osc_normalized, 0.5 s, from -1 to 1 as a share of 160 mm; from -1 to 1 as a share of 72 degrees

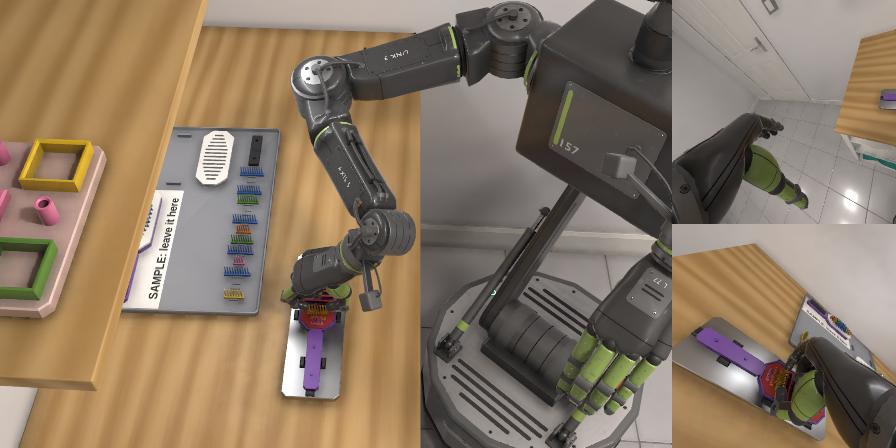R 508 -205 32, 0 0 -100, 65 -76 0, 15, tips 17 25 106, 17 67 108, 6 43 69, -10 41 62, -21 40 56. L 463 201 351, 0 0 -100, -100 0 0, 96, tips 15 12 123, 21 -106 124, 4 -106 125, -13 -107 122, -28 -104 102. Base. Camera 938 278 1087, -43 -44 -79, -70 71 -1

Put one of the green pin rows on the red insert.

[0.000, 0.000, 0.000, 0.000, 0.000, 0.000, 0.45, -0.003, -0.041, 0.001, -0.008, 0.053, 0.001, -0.002, 0.000, 0.020, 0.001, 0.000, 0.012, -0.003, 0.000, 0.014, 0.000, 0.000, 0.000, 0.000, 0.000, 0.000, -1.00, 0.000, 0.000, 0.000, 0.000, 0.000, 0.000, 0.000, 0.000, 0.000, 0.000, 0.000, 0.000, 0.000, 0.000, 0.000, 0.000, 0.000, 0.000]
